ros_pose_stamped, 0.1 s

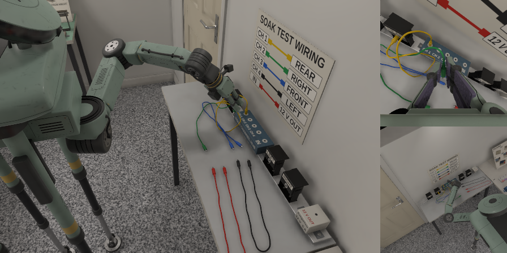R 743 68 164, 61 2 -79, 41 -87 29, 10. Base. Camera 375 -657 756, 19 73 -66, 97 -26 -1
pose: {position: {x: 0.7426, y: 0.0680, z: 0.1637}, orientation: {x: 0.913, y: 0.248, z: 0.315, w: 0.076}}
gripper: {position: 0.0098}
base: {forward: 0.0000, left: 0.0000, turn_left: 0.000}

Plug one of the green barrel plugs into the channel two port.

pose: {position: {x: 0.7648, y: 0.0769, z: 0.1650}, orientation: {x: 0.872, y: 0.154, z: 0.459, w: 0.071}}
gripper: {position: 0.0005}
